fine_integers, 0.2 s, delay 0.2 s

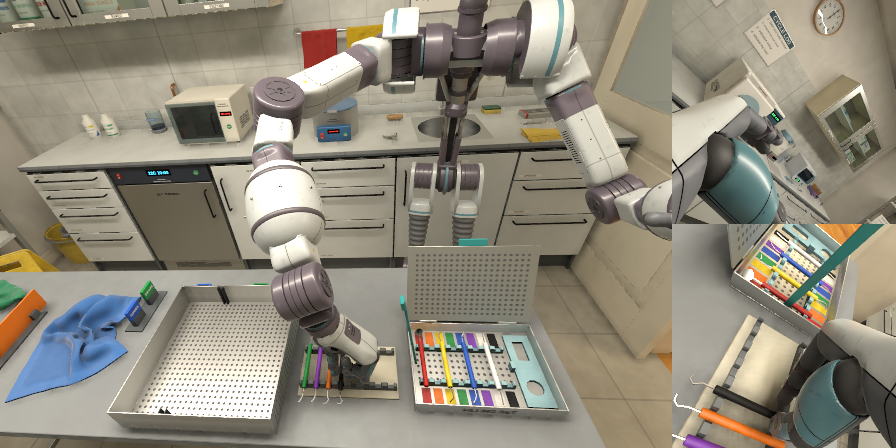R 799 -241 51, 9 -27 -96, -3 96 -27, 2, tips 21 42 154, 24 74 155, 9 54 93. L 760 229 410, 23 -97 1, -97 -23 -12, 119, tips 21 14 152, 30 -130 154, 6 -130 154. Base. Camera 1140 -125 703, -77 -22 -60, -22 97 -8
79869,-24116,5052,-593,30299,-4169,154,2114,4213,15360,2378,7398,15533,852,5416,9259,75953,22932,40990,13217,-11826,14685,11900,2143,1354,15193,2992,-12958,15361,579,-13008,15449,0,0,0

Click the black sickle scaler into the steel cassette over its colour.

79935,-24307,3641,-395,30371,-4265,99,2129,4224,15361,2356,7392,15531,852,5418,9271,76014,22923,40951,13220,-11823,14682,11900,2136,1348,15195,2994,-12955,15362,578,-13005,15449,-8,-8,0
